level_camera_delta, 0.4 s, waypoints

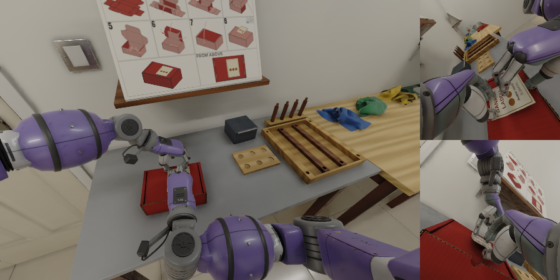R -97 436 285, -10 74 66, -11 -67 74, 28, tips 15 26 123, 24 68 125, 5 69 125, -10 42 61. L -117 445 349, -1 100 0, -93 -1 -38, 28, tips 15 -26 124, 24 -69 125, 7 -67 125, -10 -40 67. Base. Head -15 42. Camera 530, 0 67 74, 100 0 0

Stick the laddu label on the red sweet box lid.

R500501499500500500511t500490501i500501500m500501500r500499505 L499504499500500501501t500501500i500499501m499499501r500500499 B500500500
